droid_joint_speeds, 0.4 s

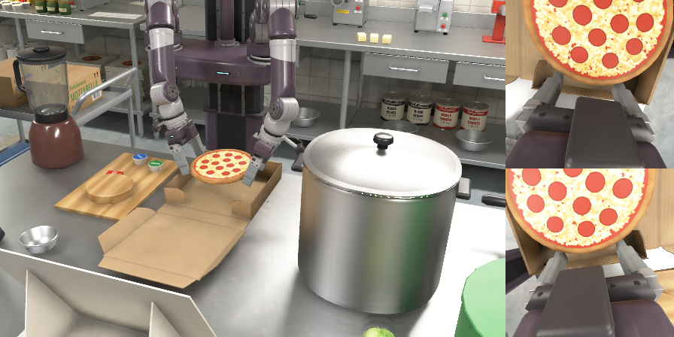R joints -27 41 46 64 48 26 -104, 441 91 946, 0 37 -93, 100 -3 -1, 94. L joints 24 56 12 91 34 36 -146, 443 282 948, -1 -37 -93, -100 2 1, 94. Torso joints 859. Base. Camera 1798 748 1681, -84 -29 -45, -33 94 1

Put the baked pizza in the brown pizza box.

[0.02, 0.13, -0.05, -0.09, -0.03, 0.02, 0.02, 0.00, -0.02, 0.09, -0.01, -0.09, 0.00, -0.01, 0.03, 0.00, 0.000, 0.000, 0.000, 0.000]
